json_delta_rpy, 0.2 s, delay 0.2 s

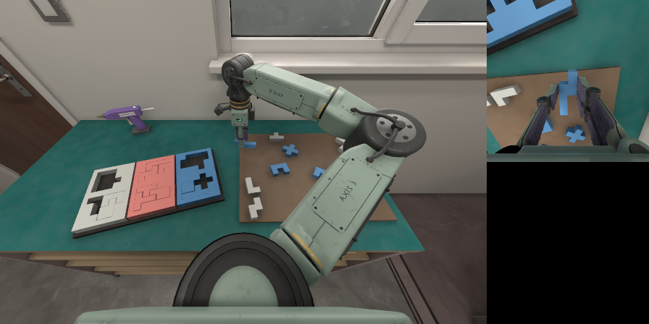R 699 6 94, 0 -3 -100, 100 -8 1, 31. Base. Head 0 50. Camera 233 0 517, 64 0 -77, 0 -100 0

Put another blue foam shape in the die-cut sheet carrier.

{"arm": {"position": {"x": -7.5, "y": 29.5, "z": -0.1}, "rotation": {"roll": -1.0, "pitch": 0.4, "yaw": -13.8}}}
